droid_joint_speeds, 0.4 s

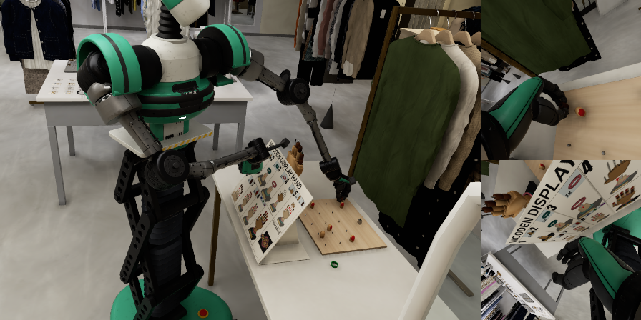R joints 41 -7 -87 80 82 -64 95, 99 292 260, -88 46 -12, 22 18 -96, 28, tips 15 25 124, 21 69 125, 4 68 125, -12 69 122, -28 71 109. L joints 51 56 -120 46 48 -34 129, 330 667 33, 1 7 -100, -11 -99 -7, 10, tips 16 -35 124, 24 -59 125, 6 -60 125, -10 -40 60, -21 -39 55. Torso joints 454. Base. Camera 909 -697 937, -57 67 -48, 72 69 10

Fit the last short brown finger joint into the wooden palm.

[0.00, 0.00, 0.00, 0.00, 0.00, 0.00, 0.00, 0.71, 0.000, 0.000, 0.000, 0.000, 0.000, 0.000, 0.000, 0.000, 0.000, 0.000, 0.000, 0.000, 0.000, 0.000, 0.000, 0.15, 0.24, -0.02, 0.39, -0.24, -0.13, 0.09, 1.00, 0.000, 0.000, 0.000, 0.000, 0.000, 0.000, 0.000, 0.000, 0.000, 0.000, -0.001, -0.003, 0.000, -0.002, -0.003, 0.000, 0.000, 0.000, 0.000]
